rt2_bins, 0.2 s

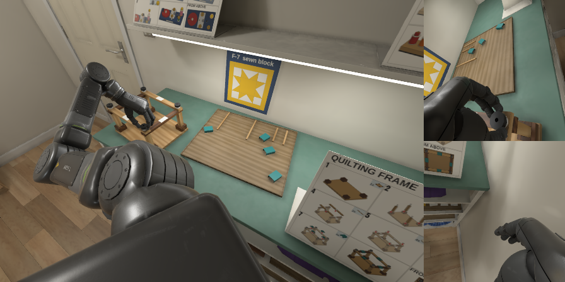R 277 -376 204, -25 4 -97, 95 -16 -26, 96, tips 15 -12 123, 21 106 124, 4 106 125, -13 107 122, -28 104 102. L 30 664 169, 1 0 -100, -87 49 -1, 21, tips 16 -28 124, 24 -64 125, 6 -64 126, -10 -41 57, -22 -41 52. Base. Head 62 46. Camera 27 72 619, 33 61 -72, 88 -47 0

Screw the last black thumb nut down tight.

0 128 128 128 128 128 128 0 128 128 128 128 128 128 128 128 128 128 128 128 128 128 128 129 128 128 128 131 151 198 128 132 129 129 125 129 128 125 129 128 128 128 128 129 129 128 128 128 128 128
